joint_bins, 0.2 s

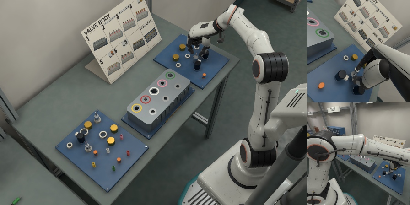R joints 33 19 91 21 66 -96, 633 -226 73, 0 0 -100, 90 44 0, 10, tips 21 44 177, 22 89 178, 9 62 105, -14 57 94, -30 56 85. Torso joints 387. Base. Camera -111 679 1224, 45 -38 -81, -64 -77 0

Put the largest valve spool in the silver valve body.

128 128 128 129 127 128 18 128 128 128 128 128 128 128 128 128 128 128 128 128 128 128 128 128 128 128
